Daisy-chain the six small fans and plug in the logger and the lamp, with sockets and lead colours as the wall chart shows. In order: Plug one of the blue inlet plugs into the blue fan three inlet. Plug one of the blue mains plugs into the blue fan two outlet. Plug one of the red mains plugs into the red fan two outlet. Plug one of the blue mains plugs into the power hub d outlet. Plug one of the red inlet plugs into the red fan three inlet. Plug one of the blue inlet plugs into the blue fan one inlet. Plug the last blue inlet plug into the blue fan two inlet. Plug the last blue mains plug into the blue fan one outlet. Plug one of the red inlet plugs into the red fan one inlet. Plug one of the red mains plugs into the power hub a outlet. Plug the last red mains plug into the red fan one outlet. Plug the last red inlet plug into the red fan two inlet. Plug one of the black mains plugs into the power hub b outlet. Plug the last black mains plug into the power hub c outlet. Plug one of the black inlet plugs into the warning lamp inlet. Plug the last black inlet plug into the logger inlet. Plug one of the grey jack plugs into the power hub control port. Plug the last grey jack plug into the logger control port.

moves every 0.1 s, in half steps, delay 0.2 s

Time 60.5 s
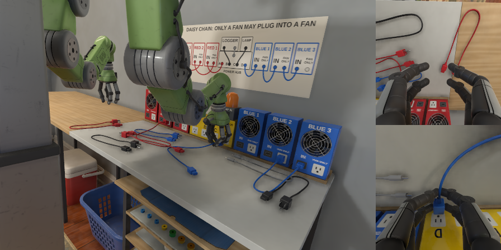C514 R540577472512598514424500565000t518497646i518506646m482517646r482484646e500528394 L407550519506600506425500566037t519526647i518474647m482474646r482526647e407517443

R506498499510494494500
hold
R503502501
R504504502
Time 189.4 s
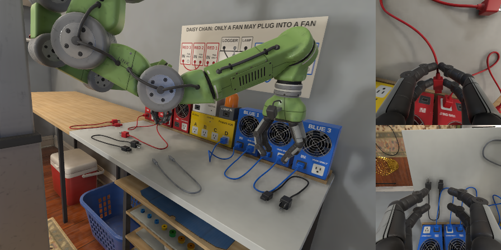C514 R563549382506600507424500565037t518474647i518527647m482526647r482474647e487515371 L475571515501600503415499552000t519506648i518491647m482484646r482515645e420520461

L524510528501510497500
L515506521
L507504512
L503502505
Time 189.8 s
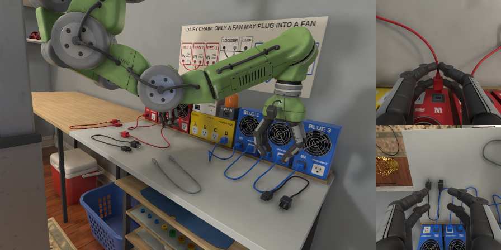C514 R563549382506600507424500565037t518474647i518527647m482526647r482474647e487515371 L482575521502600502425500566000t519506648i518491647m482484646r482515645e425517466

hold
hold
hold
L501504506499502503500
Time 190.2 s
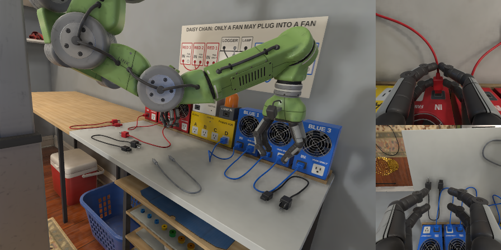C514 R563549382506600507424500565037t518474647i518527647m482526647r482474647e487515371 L483575522503600503424500565000t519506648i518491647m482484646r482515645e425517467

L504504511499506503500
L507502512499506503500
L505502509
L504502507
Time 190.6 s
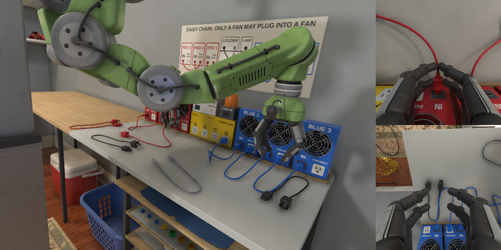C514 R563549382506600507424500565037t518474647i518527647m482526647r482474647e487515371 L484575524501600502426499568000t519506648i518491647m482484646r482515645e428516469

L503502505
L503500505
L503500505
L504500507
